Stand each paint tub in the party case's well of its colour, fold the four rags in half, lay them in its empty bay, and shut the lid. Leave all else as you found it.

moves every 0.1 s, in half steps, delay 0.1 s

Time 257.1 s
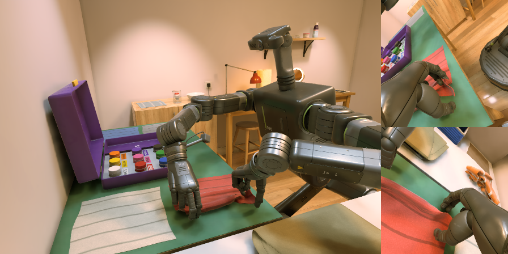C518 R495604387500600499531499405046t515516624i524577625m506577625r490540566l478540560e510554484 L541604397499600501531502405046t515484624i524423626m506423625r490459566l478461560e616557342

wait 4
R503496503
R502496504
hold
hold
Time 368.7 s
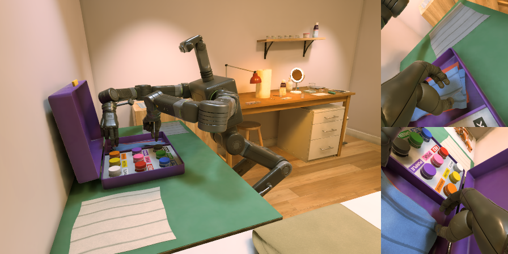C518 R409592495493600498531500405028t515525624i524568625m506568625r490540566l479539560e428551591 L454592507494600498531500405028t515475624i523432625m506431625r490460566l479461559e517548430

R502486504 L500486503
R502492504
hold
hold
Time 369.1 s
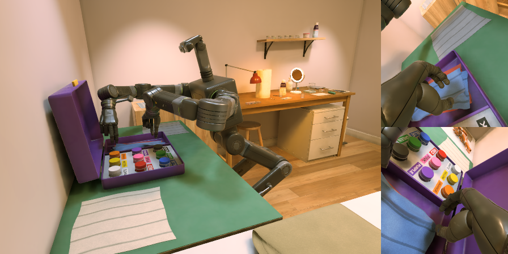C518 R409589495494600498531500405028t515525624i524568625m506568625r490540566l479539560e428550590 L454590507495600498531500405028t515475624i523432625m506431625r490460566l479461559e516547430

hold
R500494510t500494500i500506500m500506500 L500494513501500498500t500506500i500494500m500494500
R498490522t500488500i500512500m500512500 L498490524t500512500i500488500m500489500
R495484537500500497500t500484500i500516500m500516500e491492529 L494484539501502496500t500516500i500484500m500484500
R494480552499500494500e490490541 L490478554499502494500
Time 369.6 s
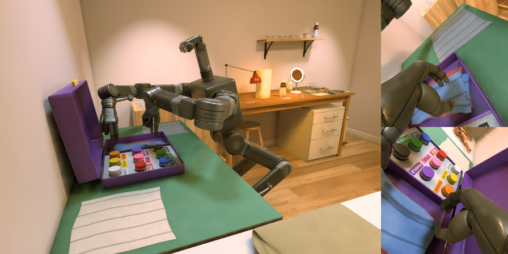C518 R408588499494600498531500405049t515515624i524579625m507579625r490540566l479539560e427550594 L453588511496600499531500405048t515485624i523421625m506421625r490460566l479461559e512546432

R491478565501500493500t500493500 L487476569501500493500
R490476575502500494500 L485476581502500494500e434472536
R489480586501500496500 L489480592e429470545
R489486592500500497500 L490486598e428470552
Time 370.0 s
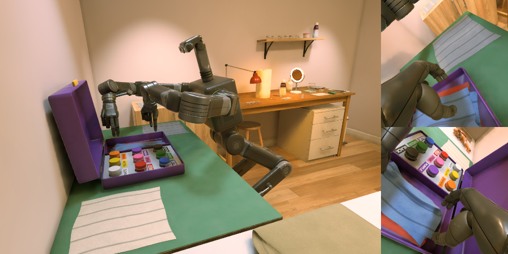C518 R406584514498600499531500405062t515509624i524585625m507585625r490540566l479539560e425548607 L450584527501600500530500405061t515491624i523415625m506415625r490460566l479461559e498541439

R490492598500500497500 L493492603502500501500e428474560
R490496598500500497500 L495498604e431478562
R488502599500500497500 L495502604503500500500e432480571
R490506600500500497500 L493504603e436480574
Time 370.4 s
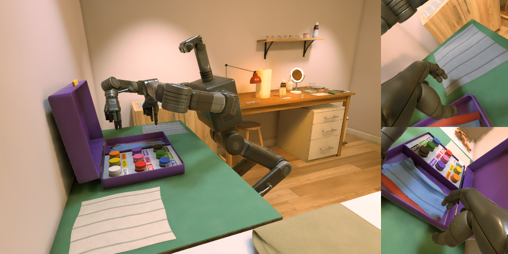C518 R403583534499600498530498405062t515508624i524585625m507585625r490540566l479539560e425550625 L449583548501600501530500405061t515491624i523415625m506415625r490460566l479461559e484535453

R491510602 L494510601
R490512600 L494514601
R491514596e524510574 L494514596
R493516590 L493514590
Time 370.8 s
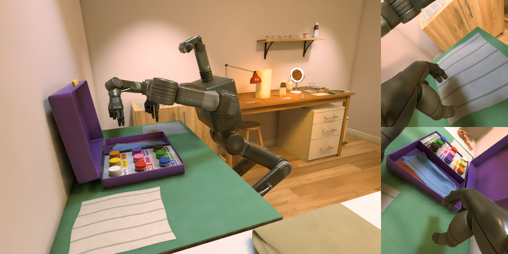C518 R401586554500600498530498405062t515508624i524585625m507585625r490540566l479539560e429554642 L447586569501600501530500405061t515491624i523415625m506415625r490460566l479461559e472532470

R495514579 L496512577
R496512561 L497512560e477498556
R496506543 L498508543
R498502527 L498504527
